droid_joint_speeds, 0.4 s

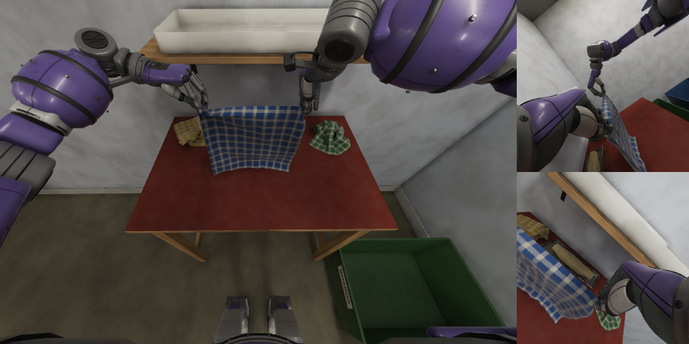R joints 107 42 -91 109 60 -81 65, 508 -128 291, -2 -10 -99, 100 5 -2, 0, tips 14 42 124, 21 50 125, 3 47 125, -13 47 121. L joints 74 43 -46 69 124 -83 -72, 509 156 291, 0 -48 -88, 1 88 -48, 0, tips 14 -49 123, 26 -46 124, 4 -51 127, -13 -47 122. Torso joints 522. Base. Head 0 54. Camera 97 0 568, 58 0 -81, 0 -100 0

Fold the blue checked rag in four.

[-0.03, 0.12, -0.06, 0.34, -0.02, -0.07, 0.22, 1.00, 0.000, 0.000, 0.000, 0.000, 0.000, 0.000, 0.000, 0.000, 0.000, 0.000, 0.000, 0.000, -0.34, 0.28, 0.09, 0.55, 0.04, 0.25, 0.08, 1.00, 0.000, 0.000, 0.000, 0.000, 0.000, 0.000, 0.000, 0.000, 0.000, 0.000, 0.000, 0.000, 0.002, 0.000, 0.000, 0.000, 0.00, 0.00]
